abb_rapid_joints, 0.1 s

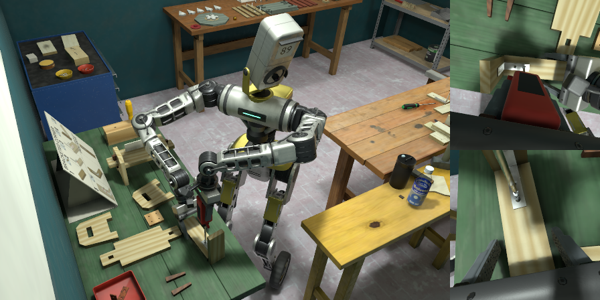R joints 75 37 -99 101 71 -42 6, 470 -43 840, 26 48 -84, 88 -47 1, 78. L joints 109 11 -109 77 109 -76 26, 502 14 1004, 8 -4 -100, -58 -82 -1, 42. Torso joints 410. Base. Camera 1267 475 1988, -70 -35 -63, -46 89 1
T_ROB_R: MoveAbsJ [74.8,37.5,-99.0,100.6,70.6,-42.0,6.5], vmax, fine, tool0;
T_ROB_R: g_MoveTo 77.7;
T_ROB_L: MoveAbsJ [108.8,11.1,-109.3,76.7,109.1,-75.8,25.8], vmax, fine, tool0;
T_ROB_L: g_MoveTo 41.9;
Set_torso [409.8];
Set_base [0.0,0.0,0.0];

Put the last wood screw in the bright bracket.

T_ROB_R: MoveAbsJ [74.9,37.3,-98.9,99.9,71.5,-42.1,5.7], vmax, fine, tool0;
T_ROB_R: g_MoveTo 77.1;
T_ROB_L: MoveAbsJ [106.4,11.3,-110.2,76.7,108.4,-73.5,25.3], vmax, fine, tool0;
T_ROB_L: g_MoveTo 31.8;
Set_torso [408.4];
Set_base [0.2,0.0,0.0];
